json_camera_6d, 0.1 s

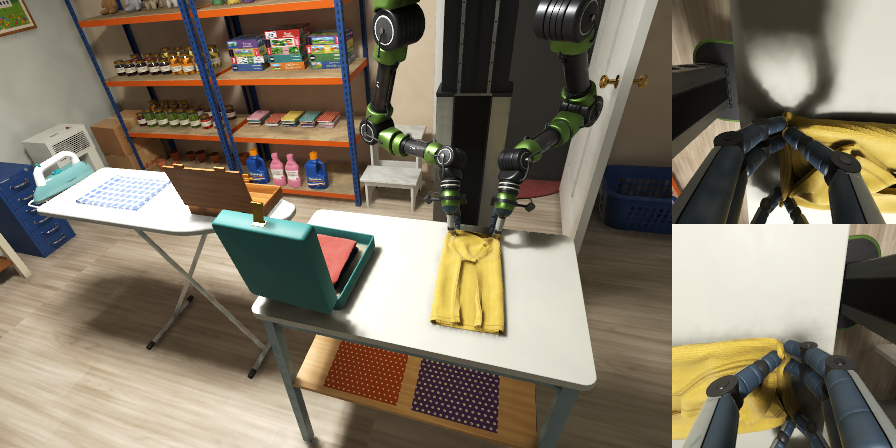R 390 17 1315, 23 81 54, 34 -59 74, 2, tips 0 -11 146, 12 9 148, -12 7 148. L 514 27 1276, 0 79 62, -33 58 -74, 0, tips 0 9 145, 12 -7 147, -12 -5 147. Base. Camera 846, -12 -80 -58
{"right": {"position": [0.390, 0.017, 1.315], "rotation": [-0.913, -0.009, 0.408, 0.335, -0.587, 0.737], "gripper": 0.002, "thumb": [0.000, -0.011, 0.146], "index": [0.012, 0.009, 0.148], "middle": [-0.012, 0.007, 0.148]}, "left": {"position": [0.514, 0.027, 1.276], "rotation": [0.943, 0.206, -0.262, -0.333, 0.581, -0.743], "gripper": 0.000, "thumb": [0.000, 0.009, 0.145], "index": [0.012, -0.007, 0.147], "middle": [-0.012, -0.005, 0.147]}, "base": [0.000, 0.000, 0.000]}

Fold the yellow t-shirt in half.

{"right": {"position": [0.389, 0.020, 1.315], "rotation": [-0.913, -0.009, 0.407, 0.334, -0.587, 0.737], "gripper": 0.000, "thumb": [0.000, -0.008, 0.145], "index": [0.012, 0.001, 0.146], "middle": [-0.012, 0.003, 0.146]}, "left": {"position": [0.514, 0.030, 1.278], "rotation": [0.943, 0.205, -0.261, -0.332, 0.585, -0.740], "gripper": 0.000, "thumb": [0.000, -0.004, 0.140], "index": [0.012, 0.005, 0.142], "middle": [-0.012, 0.008, 0.141]}, "base": [0.000, 0.000, 0.000]}
